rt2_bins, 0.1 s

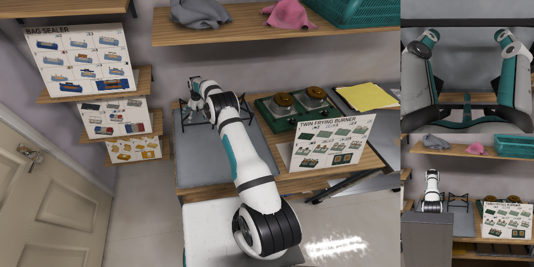R 775 96 64, 0 -1 -100, 81 58 0, 155, tips 0 -85 146, 81 -26 147, 50 69 147, -50 69 147, -81 -27 147. Base. Camera 17 178 896, 59 -8 -81, -14 -99 0

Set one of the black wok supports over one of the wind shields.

0 129 127 128 128 128 128 0 128 125 126 131 127 126 130 130 126 126 131 126 125 127 126 128 128 128
